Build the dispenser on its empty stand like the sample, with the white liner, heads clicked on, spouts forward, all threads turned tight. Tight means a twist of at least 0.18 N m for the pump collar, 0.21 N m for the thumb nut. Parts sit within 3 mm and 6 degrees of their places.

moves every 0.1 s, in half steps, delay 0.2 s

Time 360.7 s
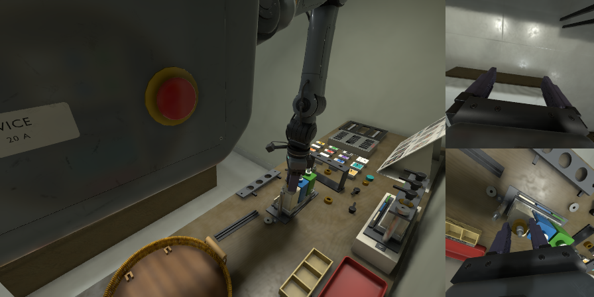C530 R558621399500600500516500599040e562476412 L384590402500600500423500436094e397564317

hold
R500500500500508500500
R500500500500546500500
R502502501500584500500
R502502501500600500500
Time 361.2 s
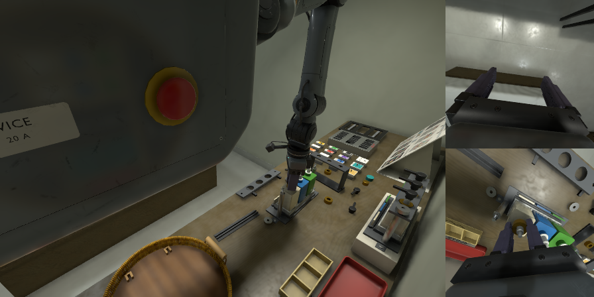C530 R558621399500600500524500597030e563476411 L384590402500600500423500436094e397564317

R500500500500604500500
R500502500500604500500
R500502500500604500500
R500500500500606500500
R500502500500604500500
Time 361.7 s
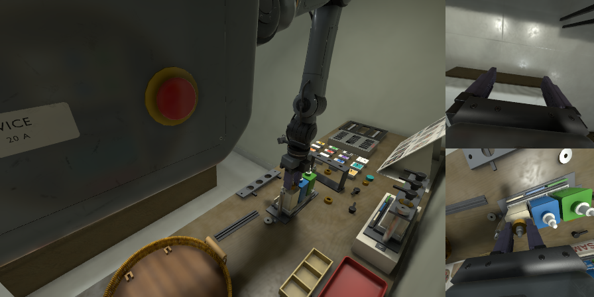C530 R558621399500600500593500536030e565476410 L384590402500600500423500436094e397564317

R500502500500604500500
R500500500500604500500
R500500500500604500500
R500502500500606500500
R500500500500606500500
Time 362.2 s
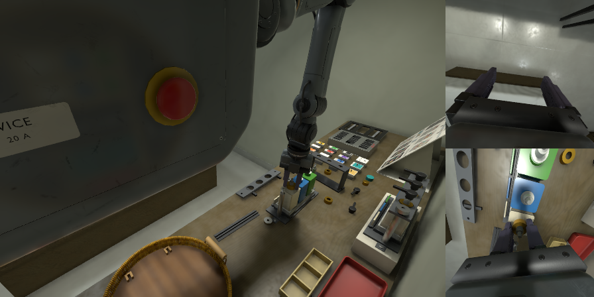C530 R558621399500600500574500433030e566476408 L384590402500600500423500436094e397564317

R500500500500604500500
R500502500500604500500
R500500500500604500500
R500500500500604500500
R500500500500604500500
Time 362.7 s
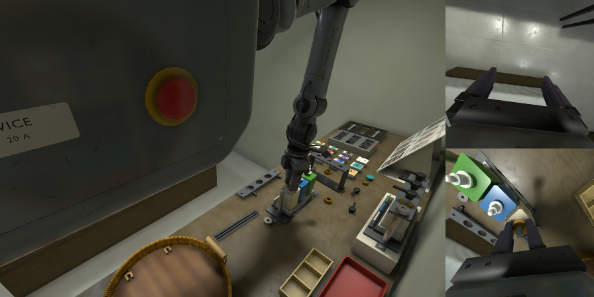C530 R558621399500600500492500400030e568476406 L384590402500600500423500436094e397564317

R500500500500604500500
R500500500500604500500
R500500500500604500500
R500500500500604500500
R502502501500606500500
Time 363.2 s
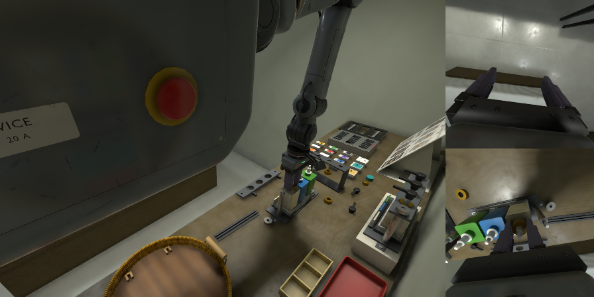C530 R558621399500600500412500453030e569476405 L384590402500600500423500436094e397564317

R502500501500598500500
R500500500500560500500
R500500500500520500500
hold
hold
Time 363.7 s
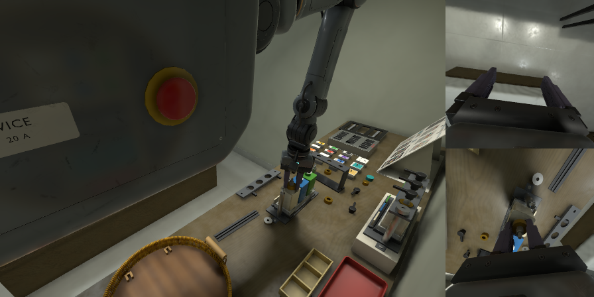C530 R558621399500600500404500528030e570476404 L384590402500600500423500436094e397564317

R500500500500500500510
hold
hold
hold
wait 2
R500500500500476500500
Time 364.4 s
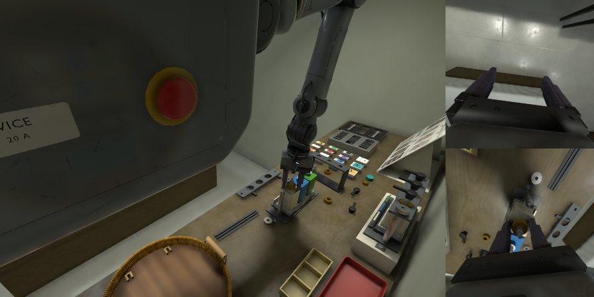C530 R558621399500600500404500528040e570476404 L384590402500600500423500436094e397564317

R500500500500434500500
R500500500500408500500
R500500500500400500500
R499500502500398500500
R499500502500398500500
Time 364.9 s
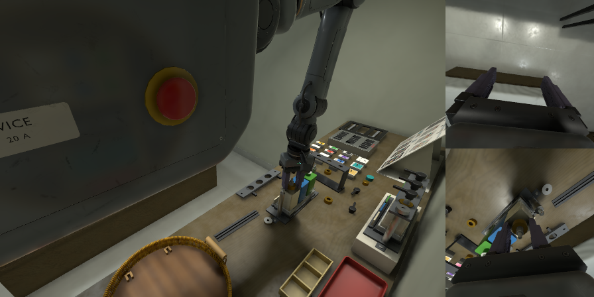C530 R558621399500600500409500458040e569476405 L384590402500600500423500436094e397564317

R500500500500398500500
R501500498500398500500
R500500500500398500500
R500500500500400500500
R500500500502400501500
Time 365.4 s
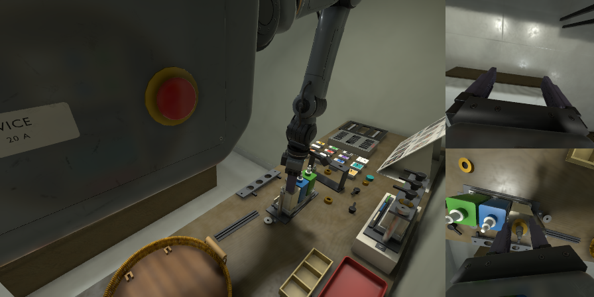C530 R558621399500600500476500403040e568476406 L384590402500600500423500436094e397564317

R500500500502398501500
R500500500500398500500
R500500500500398500500
R502500501500398500500
R502500501500400500500
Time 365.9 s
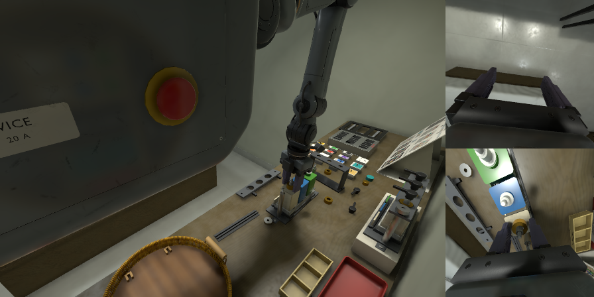C530 R558621399500600500567500426040e566476408 L384590402500600500423500436094e397564317

R500500500500398500500
R500500500500398500500
R499500502500398500500
R500500500500398500500
R500500500502422501500
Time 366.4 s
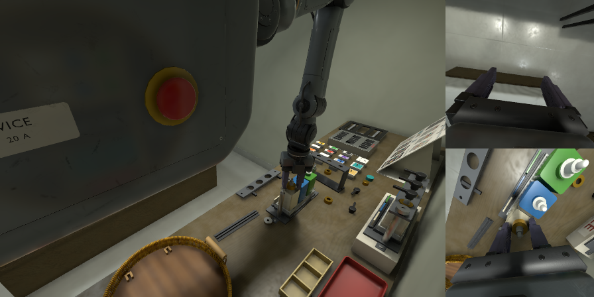C530 R559621399500600500599500515040e565477410 L384590402500600500423500436094e397564317

R501500498500464500500
R500500500500492500500
hold
R500500500500500500460
hold
hold
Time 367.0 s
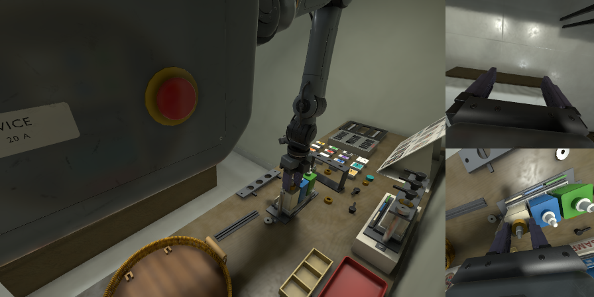C530 R559621399500600500588500548040e564477410 L384590402500600500423500436094e397564317

hold
hold
hold
R500500500500524500500
R500500500500566500500
R500500500500594500500
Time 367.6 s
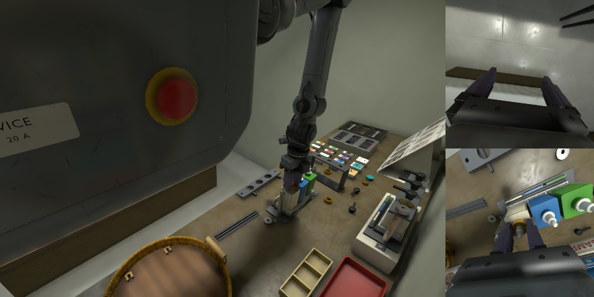C530 R559621399500600500591500542030e564477410 L384590402500600500423500436094e397564317

R500500500500604500500
R500500500500604500500
R500500500500604500500
R500500500500602500500
R500500500500602500500
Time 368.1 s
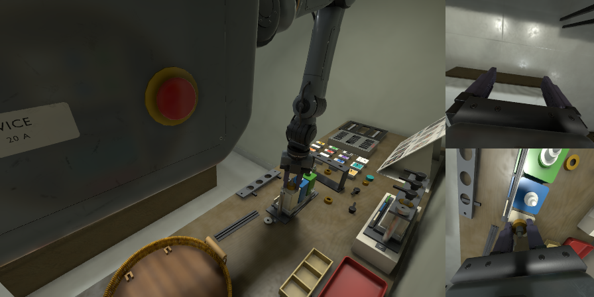C530 R558621399500600500586500449030e566477408 L384590402500600500423500436094e397564317

R500500500500604500500
R500500500500604500500
R500500500500604500500
R500500500500604500500
R500500500500602500500
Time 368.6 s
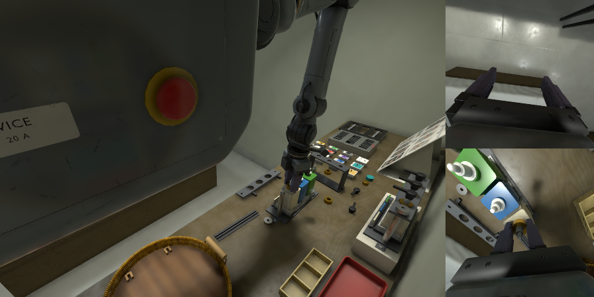C530 R558622399500600500494500400030e567477407 L384590402500600500423500436094e397564317

R500500500500604500500
R500500500500604500500
R500500500500602500500
R500500500500580500500
R500500500500540500500
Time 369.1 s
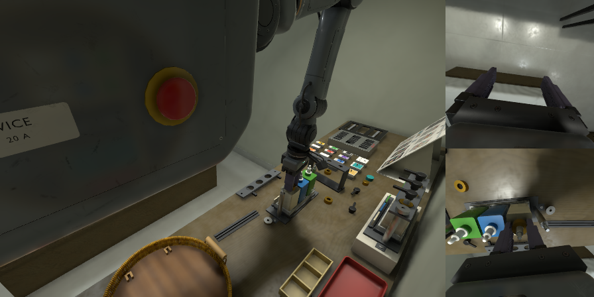C530 R558622399500600500419500441031e569477405 L384590402500600500423500436094e397564317

hold
hold
R500500500500500500510
hold
hold
hold
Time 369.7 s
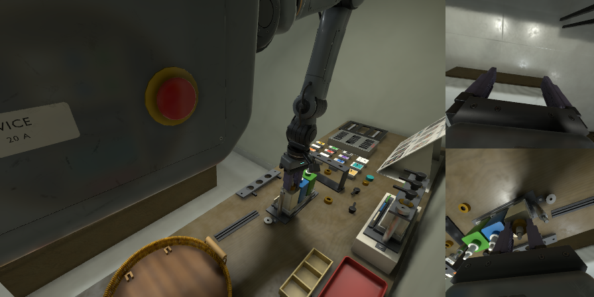C530 R558622399500600500410500456034e569477405 L384590402500600500423500436094e397564317

hold
hold
R502470501500498500500
R507442498500492500500
R522436491500472500503
R536450483500450500500
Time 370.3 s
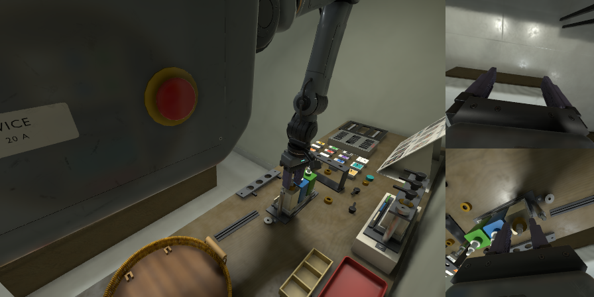C530 R560613399500600500413500451040e567470404 L384590402500600500423500436094e397564317

R547484483500438500500
R552516487500430500500
R551534489500428500500
R550538493500428500500
R550540497500428500500
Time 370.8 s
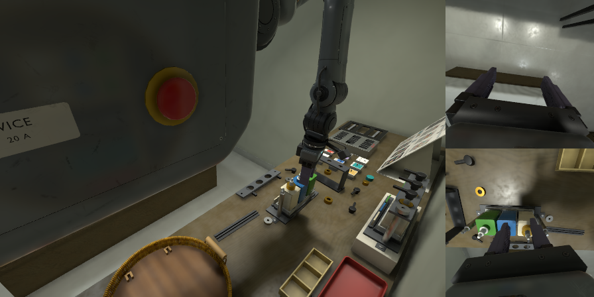C530 R573614395500600500459500409043e566468405 L384590402500600500423500436094e397564317

R551540501500426500500
R549542507501426498500
R547542511501428498500
R544542514500428500500
R545540516500428500500
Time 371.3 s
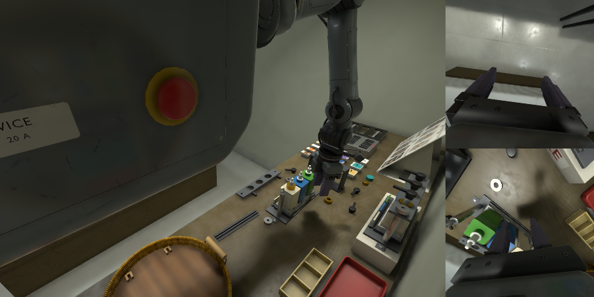C530 R585625396500600500521500402043e569482407 L384590402500600500423500436094e397564317

R545540523500428500500
R543542528501428498500
R542544530503428499500
R541542532500428500500
R537542533500436500500
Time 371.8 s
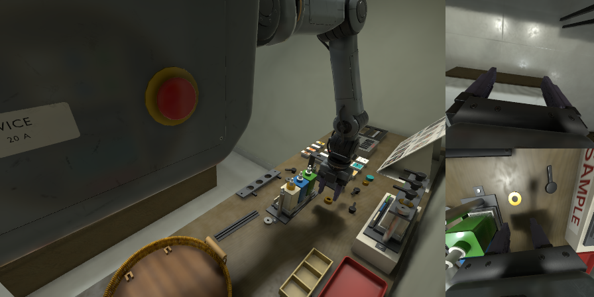C530 R597637402500600500579500439043e571496405 L384590402500600500423500436094e397564317

R529538532501448498500
R515522516501470498500
R504506506500490500500
hold
hold
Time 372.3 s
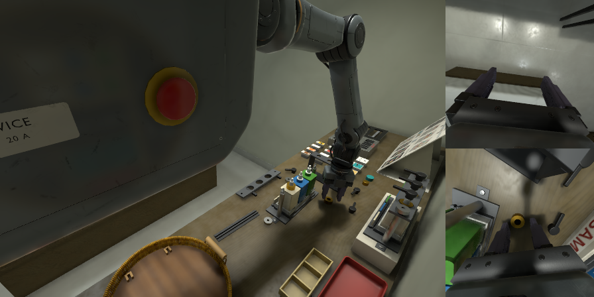C530 R604644408500600500597500474043e572505402 L384590402500600500423500436094e397564317

R496504505
R495508509
R495520507500502500500
R497528501
R499524497
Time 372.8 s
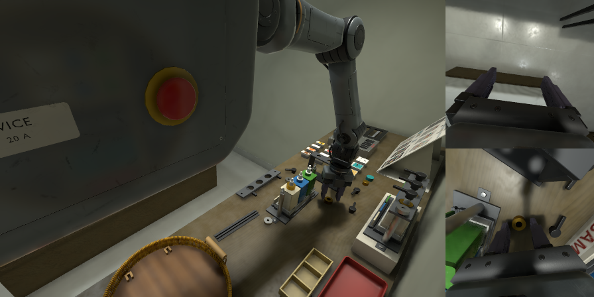C530 R603647410500600500596500473043e572507402 L384590402500600500423500436094e397564317

R501512498
R502504501
hold
hold
R500500500500500500460
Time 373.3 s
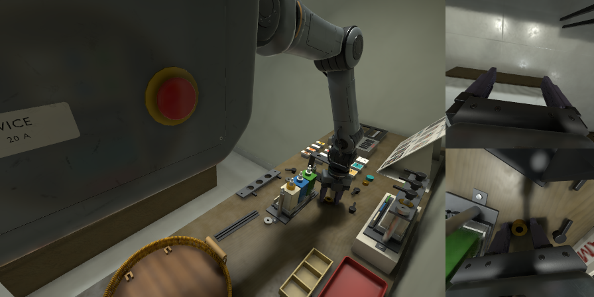C530 R603650410500600500596500473043e572511401 L384590402500600500423500436094e397564317

R500500500500500500460
R500500500500500500460
hold
R500500500500500500460
hold
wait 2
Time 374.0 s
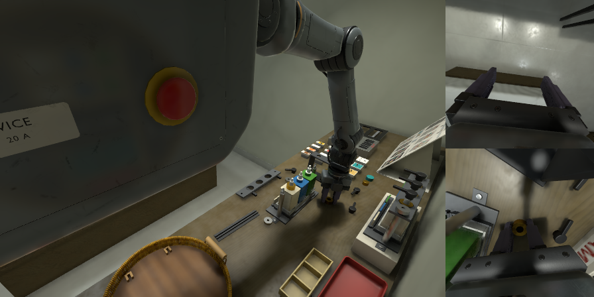C530 R603650410500600500596500473030e572511401 L384590402500600500423500436094e397564317

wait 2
R496468501500494500500
R489434500500484500500
R480412501500462500500
R466406500500440500500
R456406499499428502500
R454412498499424502500
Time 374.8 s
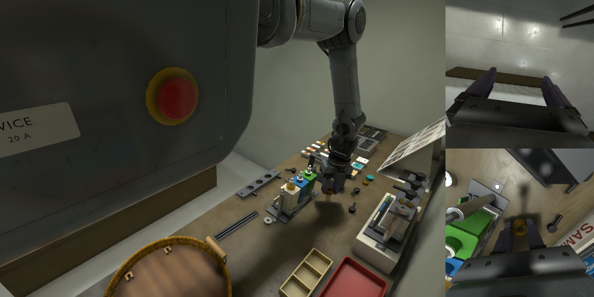C530 R597630410501600500600499508030e570491406 L384590402500600500423500436094e397564317

R456422499499424502500
R454436498499424502500
R454448498500424500500e475442506
R456458499500424500500e475452506
R456470499497424501500
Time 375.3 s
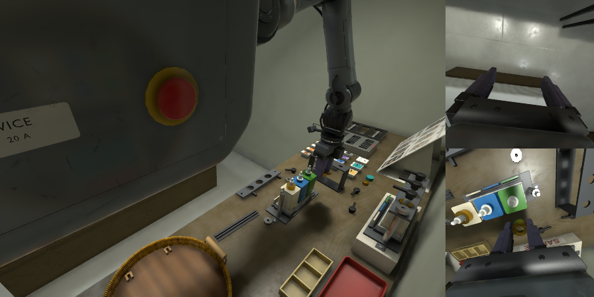C530 R586612409500600501573499568030e562470410 L384590402500600500423500436094e397564317

R456482499498424499500
R454492498500424500500
R456500499499428502500
R462510499499438502500
R472516500500452500500
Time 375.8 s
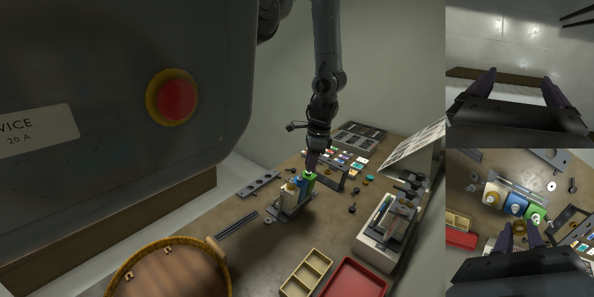C530 R573608408500600500510500600030e556464413 L384590402500600500423500436094e397564317

R485512499500474500500
hold
hold
R500504500500500500500
R497508501
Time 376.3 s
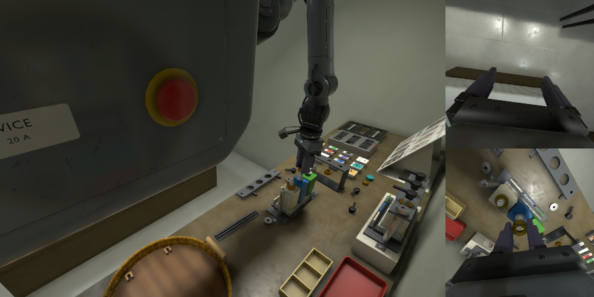C530 R570610409500600500487500599030e556466414 L384590402500600500423500436094e397564317

R498514499
R500520500
R500524500
R500524500
R500520500
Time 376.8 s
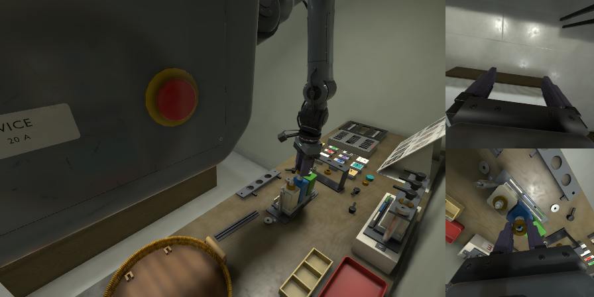C530 R569614409500600500487500599030e558470414 L384590402500600500423500436094e397564317

R500516500
R502512501
R500510500
R500506500
R500504500
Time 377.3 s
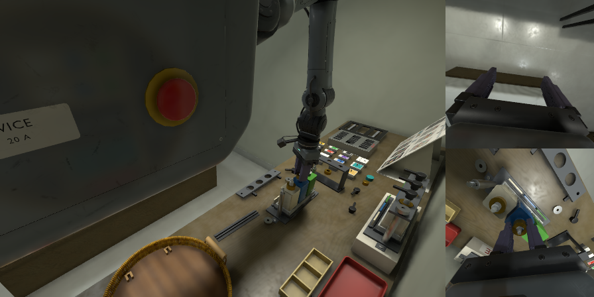C530 R569619409500600500487500599030e560474413 L384590402500600500423500436094e397564317

R500504500
R500504500
R500504500
R500504500
R500504500
